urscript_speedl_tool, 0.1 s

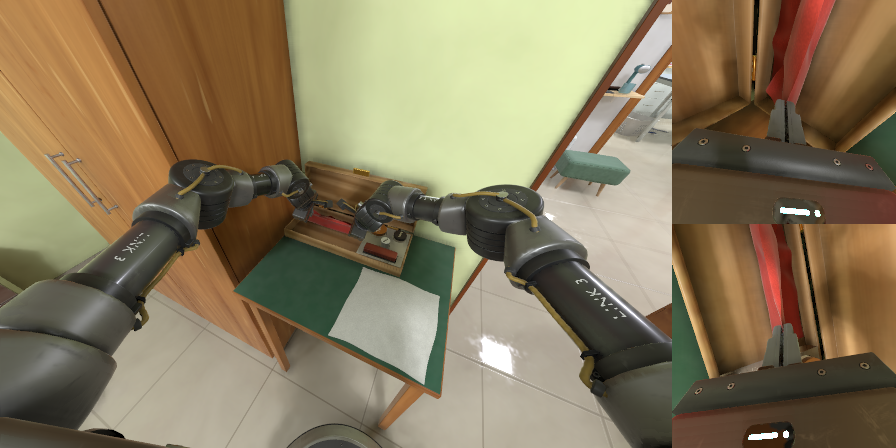R 68 546 604, -14 77 62, 36 -55 76, 2. L -102 546 685, 5 82 57, -36 55 -76, 2. Base. Camera 617, 0 66 75, 100 0 0

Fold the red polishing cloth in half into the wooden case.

speedl(in_tool([-0.006, -0.148, 0.011, 0.34, -0.04, 0.12]), a=5) # right
rq_move(243) # right
speedl(in_tool([0.004, 0.142, 0.014, -0.31, 0.02, 0.06]), a=5) # left
rq_move(255) # left
set_base([0.000, 0.000, 0.00])
